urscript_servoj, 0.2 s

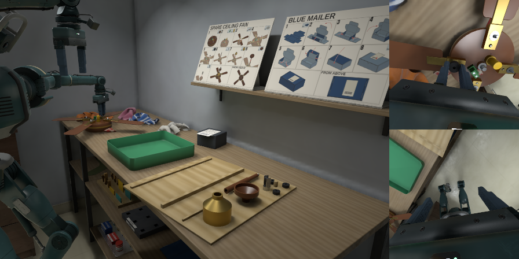R joints 150 21 -119 83 -36 96 -129, 404 -100 424, 0 0 -100, 0 -100 0, 110. L joints 91 110 -96 55 93 -85 112, 121 784 97, 0 0 -100, -22 -98 0, 24. Torso joints 356. Base. Camera 829 -946 477, -6 96 -26, 100 6 1
servoj([2.6112, 0.3598, -2.0797, 1.4547, -0.6355, 1.6823, -2.2524]) # right
rq_move(0) # right
servoj([1.5831, 1.9137, -1.6774, 0.9560, 1.6251, -1.4871, 1.9607]) # left
rq_move(199) # left
set_torso([0.356])
set_base([0.000, 0.000, 0.0000])

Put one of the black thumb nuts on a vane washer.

servoj([2.6104, 0.3579, -2.0795, 1.4525, -0.6352, 1.6831, -2.2525]) # right
servoj([1.5824, 1.9123, -1.6848, 0.9534, 1.6310, -1.4815, 1.7499]) # left
rq_move(255) # left
set_base([0.000, 0.000, -0.0001])
